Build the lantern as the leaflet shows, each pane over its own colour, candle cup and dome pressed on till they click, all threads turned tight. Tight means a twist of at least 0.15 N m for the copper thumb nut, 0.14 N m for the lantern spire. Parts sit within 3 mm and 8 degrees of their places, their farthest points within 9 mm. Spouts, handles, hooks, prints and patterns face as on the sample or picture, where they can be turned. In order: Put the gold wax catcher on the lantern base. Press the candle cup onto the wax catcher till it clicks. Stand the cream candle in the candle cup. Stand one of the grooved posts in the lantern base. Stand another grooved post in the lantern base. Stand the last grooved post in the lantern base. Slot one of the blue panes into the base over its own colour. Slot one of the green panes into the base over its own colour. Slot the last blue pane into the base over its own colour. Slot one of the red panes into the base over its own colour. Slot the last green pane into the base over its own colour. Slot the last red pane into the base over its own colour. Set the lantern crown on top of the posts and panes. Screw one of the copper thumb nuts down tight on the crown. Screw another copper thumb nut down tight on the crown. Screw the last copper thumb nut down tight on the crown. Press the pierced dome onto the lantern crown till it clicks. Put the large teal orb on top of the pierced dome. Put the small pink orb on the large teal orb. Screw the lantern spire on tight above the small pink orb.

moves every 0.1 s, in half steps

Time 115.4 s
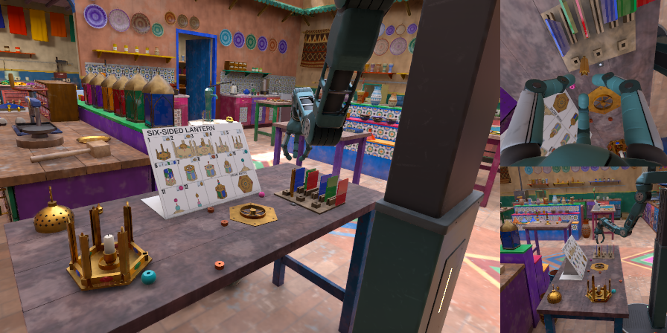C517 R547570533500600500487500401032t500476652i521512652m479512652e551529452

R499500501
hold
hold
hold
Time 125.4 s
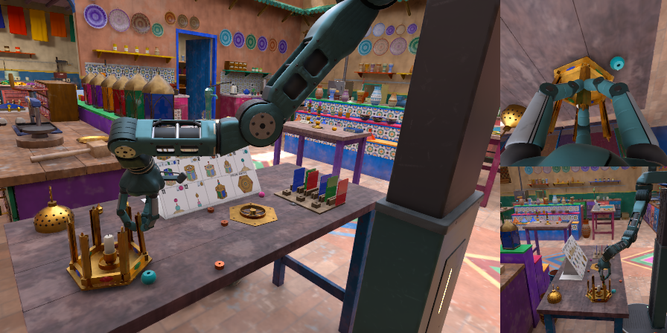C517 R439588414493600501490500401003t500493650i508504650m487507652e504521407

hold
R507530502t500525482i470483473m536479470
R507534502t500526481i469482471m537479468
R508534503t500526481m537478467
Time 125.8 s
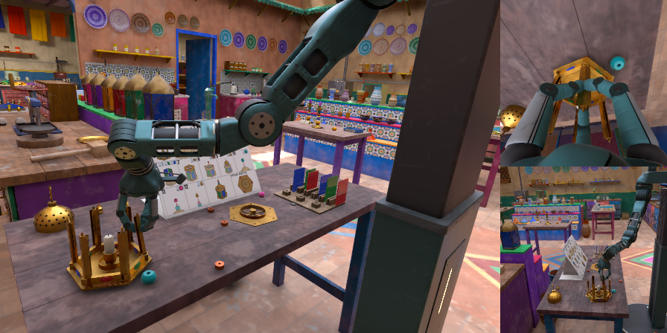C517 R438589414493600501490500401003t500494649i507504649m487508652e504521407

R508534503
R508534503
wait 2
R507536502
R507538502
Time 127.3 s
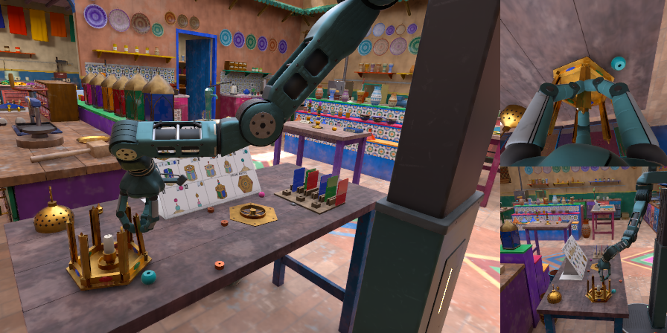C517 R438589414492600501490500401002t500496648i507504649m486508652e504521407

R510520502
R510510502
R510504502
R507500502
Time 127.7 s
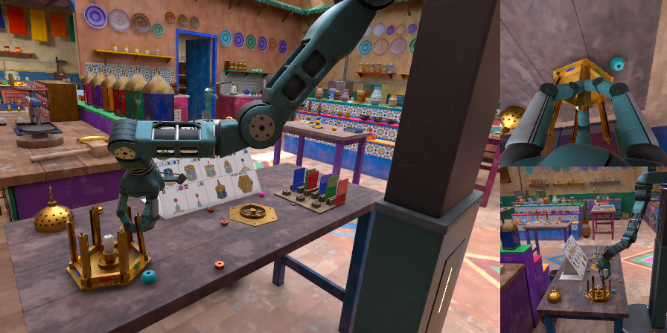C517 R439589414494600501490500401002t500495649i506504649m486508652e505522407

R507498502
hold
R503500500
hold
Rt500519487i476486480m531482477
Rt500507496i491495494m512493494
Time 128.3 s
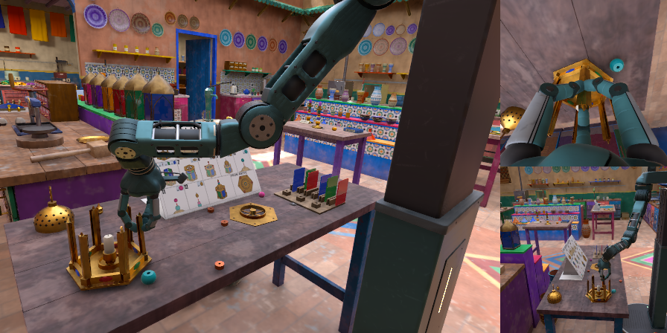C517 R439589414495600501490500401003t500495649i507504649m486508652e505522407

Rt500499500i501500500m500500501
Rt500499500m499500500
Rt500498500i502501500m500500499
Rt500498500i502501500m499500499
Rt500492500i505503500m497502499
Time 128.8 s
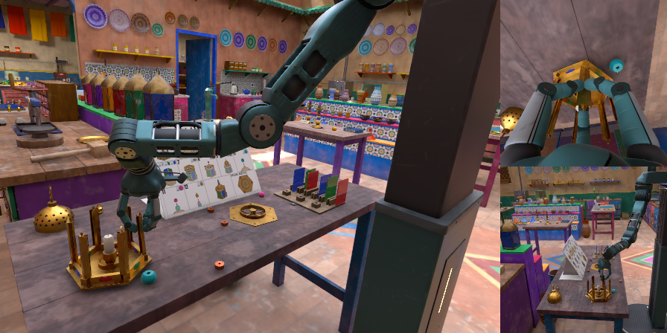C517 R440589414495600501490501401008t500492650i509505649m483510653e505522407

Rt500485502i508505502m494504500
Ri509505502
Rt500492502i507504502m498501500
Rm501499500
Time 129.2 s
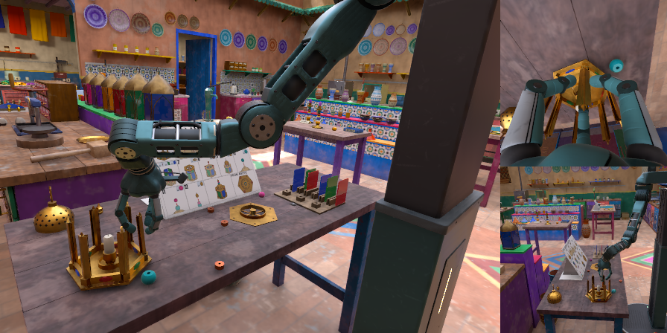C517 R440589414495600501490501401029t500478652i518510651m478513652e505522407

Ri502501501
hold
R499498501i501501501
hold
R500500500500502500500
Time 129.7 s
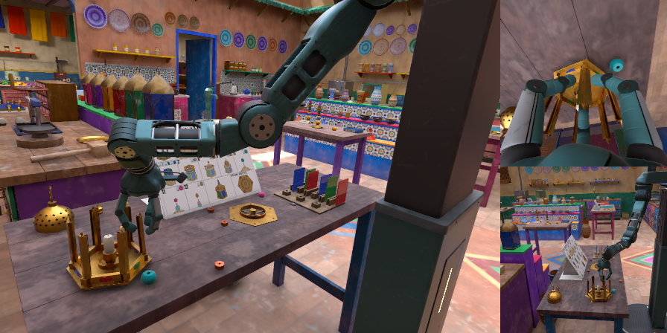C517 R439589414495600501490501401029t500477652i520511652m480512652e505522407

R499500499500506497500
R497496500497512494500
R497492500497514494500
R497494500499512493500
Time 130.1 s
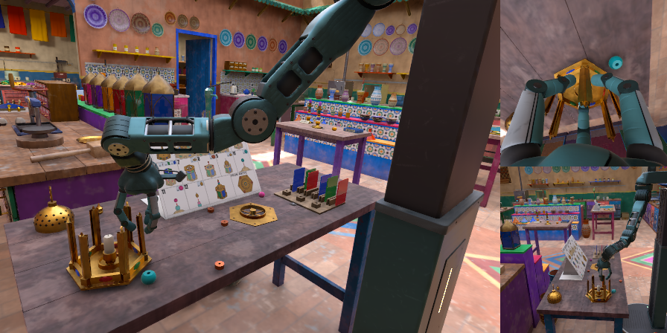C517 R439588414499600500482500402029t500477652i520511653m480512652e501519407

R499496499499508496500
hold
R501500501500502500500
hold
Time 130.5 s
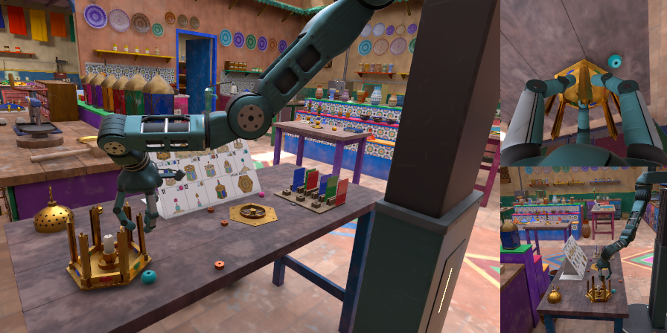C517 R439587414500600500478500402029t500477652i520511653m480512652e499518407

hold
R497504497
R496506496
hold
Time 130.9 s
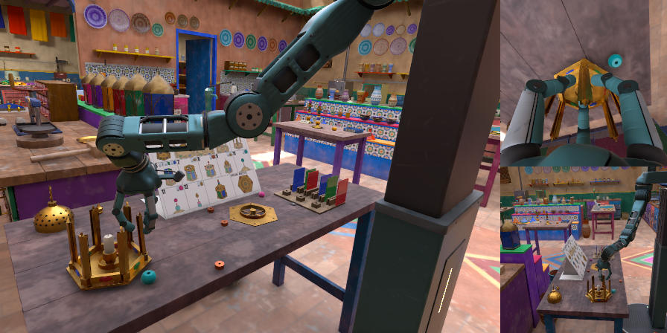C517 R438588414500600500479500402029t500477652i520511653m480512652e498517407

hold
hold
Rt500504500i496497500m504498500
hold
Rt500504500i495497500m504497500
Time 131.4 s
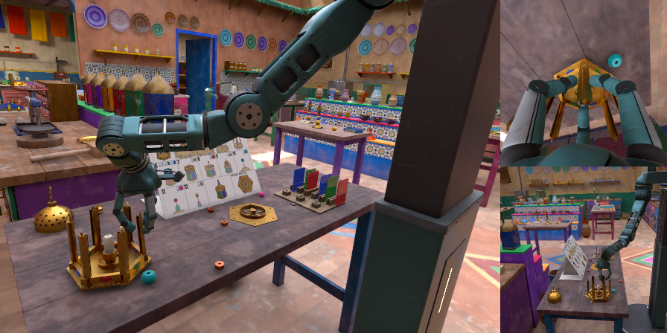C517 R438588414500600500479500402022t500481652i517510653m483510652e498517407

Rt500504500i495497500m504497500
Rt500504500i495497500m504497500
Rt500504501i495497500m504497500
Rt500504501i495497500m505497500
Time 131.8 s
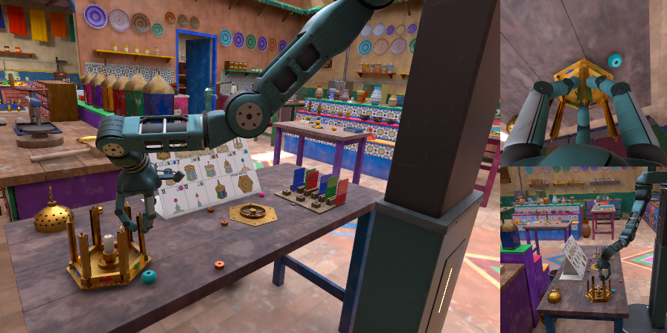C517 R438588414500600500479500402012t500485653i512507653m487507653e498517407

Rt500505500i499500499m505497500
Rt500506499i500500499m500500499
Rt500502499i497498498m503498498
Rt500512493i481489489m518490489
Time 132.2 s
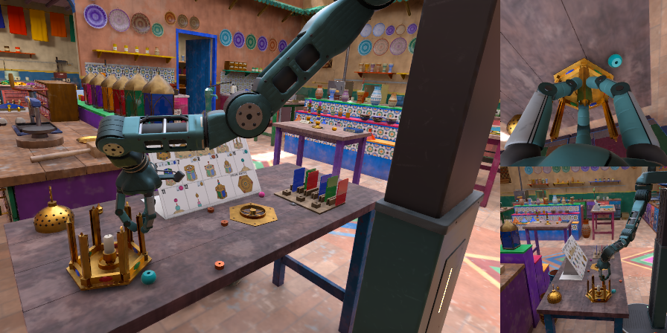C517 R438588414500600500479500402009t500488653i511507653m488507653e498517407

Rt500523485i468482476m531482476
Rt500530478i462478465m539478464
Ri464479466
Rt500527480i465480467
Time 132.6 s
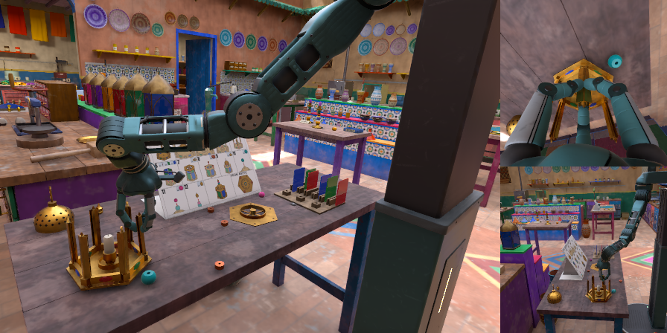C517 R439588414500600500479500402004t500491651i508504651m489507652e498517407

Rt500527481i465481468m538478465
Ri465481468
Ri465481468
hold
R500498500
R503498503i465481468
R506498503i465482468
R507500505i465482468
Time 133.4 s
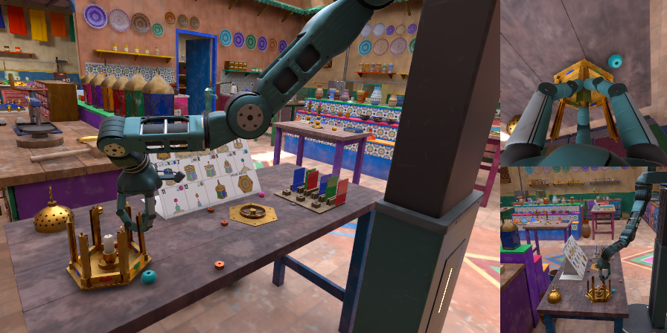C517 R439588414500600500479500402004t500492651i508504651m489507652e499517407

R508504503i465482469
R507510502i465482469
R507514502t499526482i465482469
R507518502t499526482i465482469
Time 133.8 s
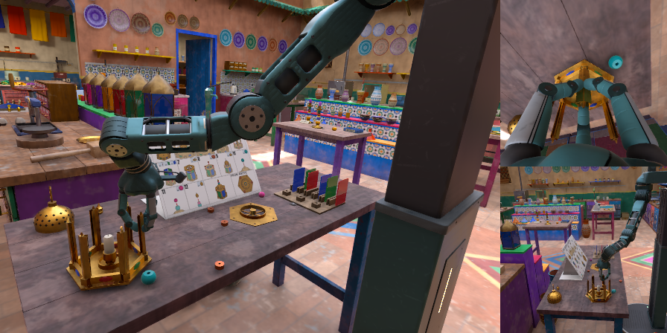C517 R439588414499600500479500402003t500492651i507504651m489507652e500518407

R507524502t499526482i465483469
R507528502t499526482i465483469
R508530500t500527481i465480467m538478466
hold
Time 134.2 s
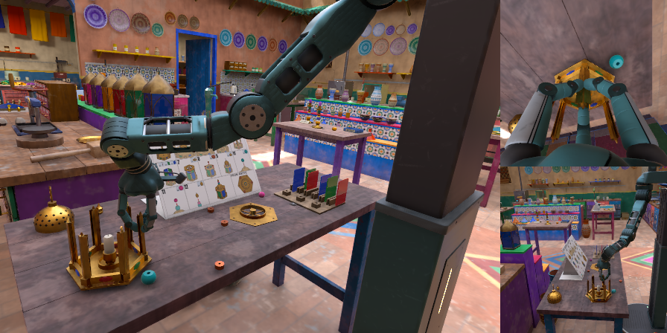C517 R439589414498600500478500402003t500492650i507504651m489507652e499517407

R510528502
hold
hold
R511528501
R514530501
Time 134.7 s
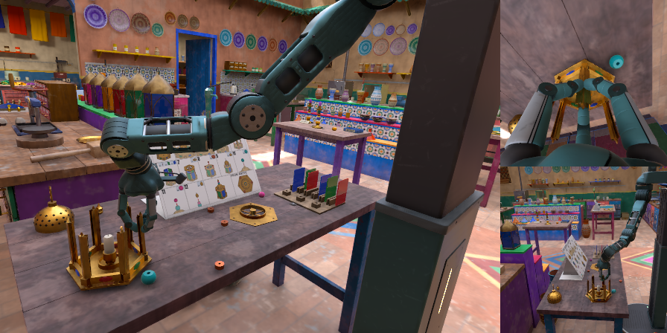C517 R439589414498600500478499402003t500492650i507504651m488507652e499518407

hold
R514530501
R514532501
hold
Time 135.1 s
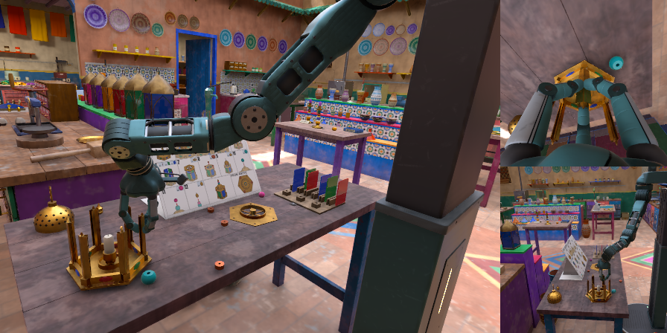C517 R440590414498600500478499402003t500492650i507504651m489507652e500518407

R511532501
R511534501
R511534501
R513536502
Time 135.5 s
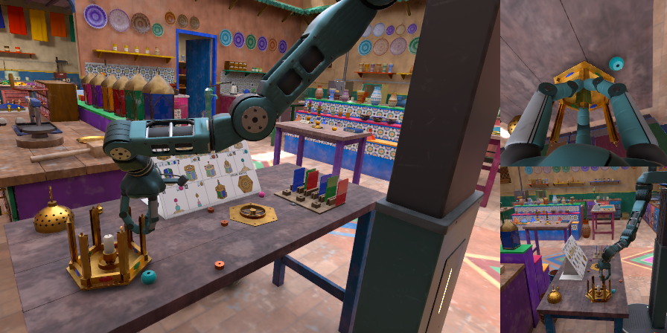C517 R440590414497600500478499402003t500492650i507504651m488507652e500518407

R513536502
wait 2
R510530502
R508524500
R506516500
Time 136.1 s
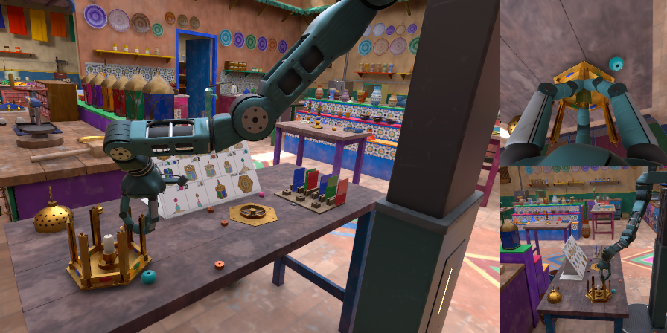C517 R440590414498600500478499402003t500492650i507504651m488507652e500518407

R503510500
R501504499
R500500500
R500500500
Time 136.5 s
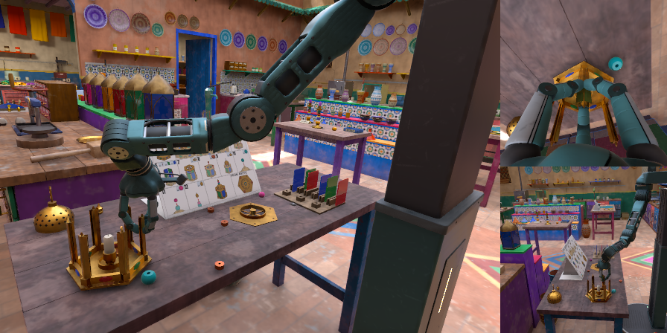C517 R440590414499600500478500402003t500492650i507504651m488507652e500518407

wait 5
R503502500
hold
hold
Rt500514492i481489487m522487486
R501500501t500499500i499500500m501500500
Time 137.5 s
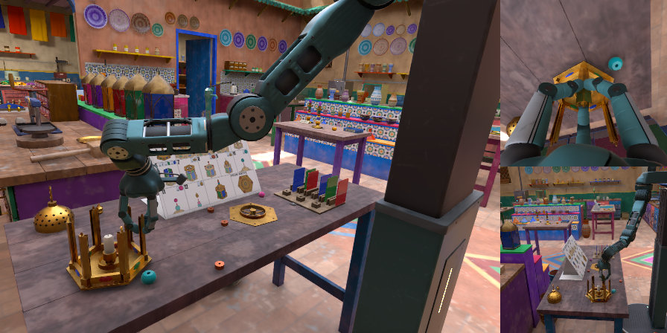C517 R440590414500600500478500402004t500492651i507504651m488507652e500518407

Ri501500500m499500500
Rt500499500m499500500
Rt500499499i501501499m500500499
Rt500498499i502501499m499501499
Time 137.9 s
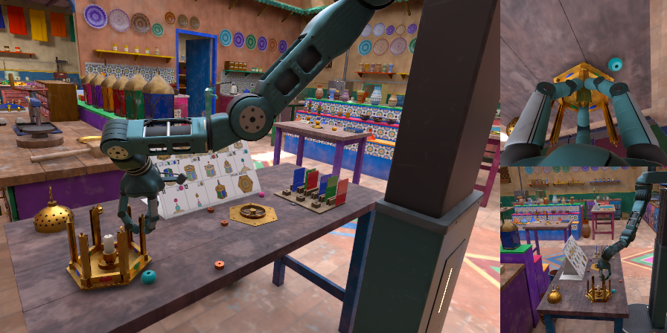C517 R440590414500600500479500402008t500490651i509505651m485508653e500518407

Rt500490500i510506500m494504499
R500500500t500489502i512507501m492505500
Rt500491502i509505501m494504500
Ri504502501m498501500
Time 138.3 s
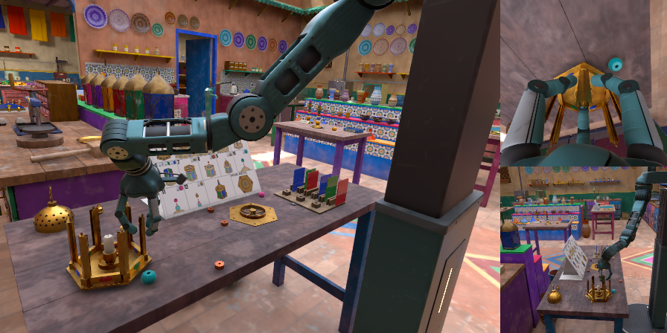C517 R440590414500600500478500402029t500479652i520511652m478512652e500518407

Rt500498500m501499500
Rt500499500
R500492500
R500482500
R500466500
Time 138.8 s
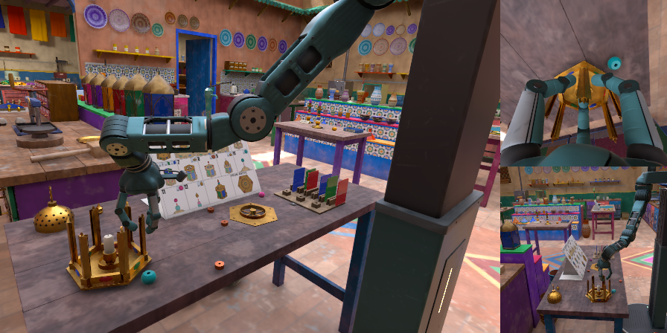C517 R440587414500600500478500402029t500477652i520512652m480512652e500518407

R500448500
R500444500
R501456499
R503474500
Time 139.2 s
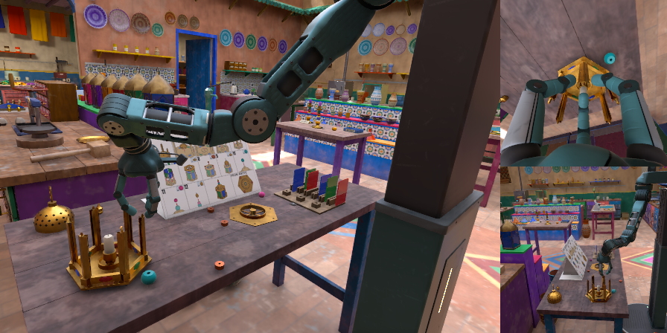C517 R440577414500600500479500402029t500477652i520512652m480512652e501519407

R500490500
hold
hold
R500500500
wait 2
R500498500
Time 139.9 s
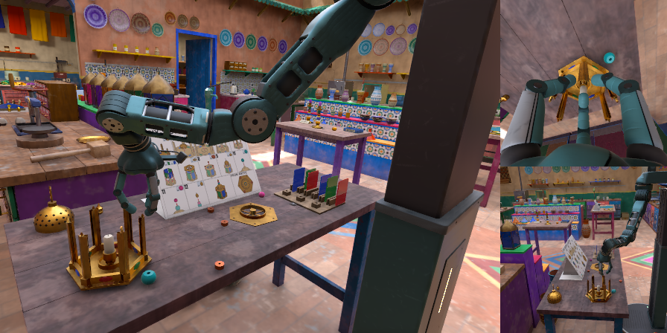C517 R440576414500600500478500402029t500477652i520512652m480512652e501519407

hold
hold
hold
R500496500500500503500t500504500i496498500m504498500
R501490501500502508500
